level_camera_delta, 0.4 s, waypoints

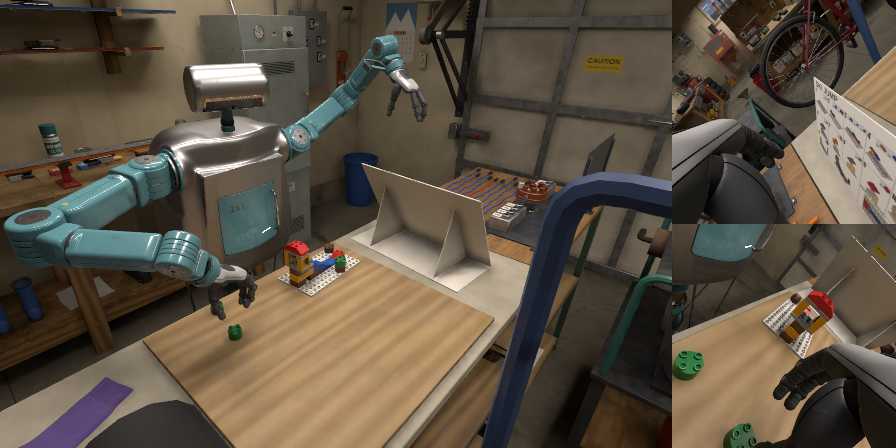R -228 563 698, 0 100 0, 63 -1 78, 44, tips 15 17 124, 24 76 125, 6 77 125. L 221 250 1276, 0 100 0, -73 0 68, 96, tips 15 12 123, 21 -106 124, 4 -106 125. Base. Camera 657, 0 45 89, 100 -1 0

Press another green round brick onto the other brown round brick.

R498511499500500501501t500500500i500500500m500500500 L500500500500500500500 B500500500
